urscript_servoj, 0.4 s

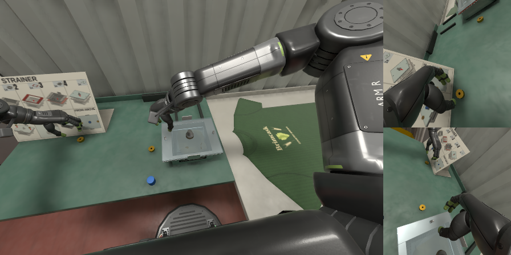R joints 116 21 -113 114 72 -44 60, 413 45 176, 1 1 -100, 71 71 2, 46, tips 15 16 124, 24 77 125, 7 78 125, -10 41 65, -21 39 59. L joints 59 59 -44 54 101 -79 -75, 524 486 81, 7 4 -100, -50 87 0, 46, tips 15 -17 124, 24 -77 125, 6 -77 125, -10 -40 66, -21 -39 60. Torso joints 328. Base. Head -9 49. Camera 78 -10 554, 63 -10 -77, -16 -99 0
servoj([2.0255, 0.3708, -1.9769, 1.9922, 1.2508, -0.7637, 1.0520]) # right
rq_move(132) # right
set_thumb([0.015, 0.016, 0.124]) # right
set_index([0.024, 0.077, 0.125]) # right
set_middle([0.007, 0.078, 0.125]) # right
set_ring([-0.010, 0.041, 0.065]) # right
set_little([-0.021, 0.039, 0.059]) # right
servoj([1.0273, 1.0235, -0.7712, 0.9507, 1.7638, -1.3759, -1.3128]) # left
rq_move(134) # left
set_thumb([0.015, -0.017, 0.124]) # left
set_index([0.024, -0.077, 0.125]) # left
set_middle([0.006, -0.077, 0.125]) # left
set_ring([-0.010, -0.040, 0.066]) # left
set_little([-0.021, -0.039, 0.060]) # left
set_torso([0.328])
set_base([0.000, 0.000, 0.0000])
set_head([-0.1573, 0.8636])

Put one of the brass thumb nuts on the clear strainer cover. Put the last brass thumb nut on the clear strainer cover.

servoj([1.8361, 0.1134, -2.0096, 1.7978, 1.0446, -0.7590, 1.2238]) # right
rq_move(133) # right
set_index([0.024, 0.078, 0.125]) # right
set_middle([0.007, 0.078, 0.126]) # right
set_ring([-0.010, 0.040, 0.066]) # right
set_little([-0.021, 0.040, 0.059]) # right
servoj([0.9881, 1.0048, -0.7743, 0.9276, 1.7639, -1.3297, -1.3509]) # left
set_index([0.024, -0.076, 0.125]) # left
set_ring([-0.011, -0.040, 0.066]) # left
set_little([-0.021, -0.039, 0.059]) # left
set_torso([0.330])
set_base([0.000, 0.000, -0.0002])
